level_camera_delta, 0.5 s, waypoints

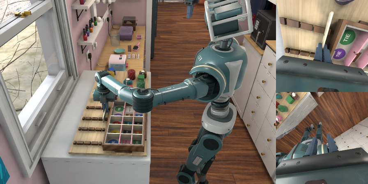R 313 418 1442, -1 100 0, 47 0 88, 30. L -177 802 1004, 0 100 0, 100 0 -5, 3. Base. Camera 843, 0 56 83, 100 0 0

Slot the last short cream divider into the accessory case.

R500501501 L510450500500528500497 B500500500
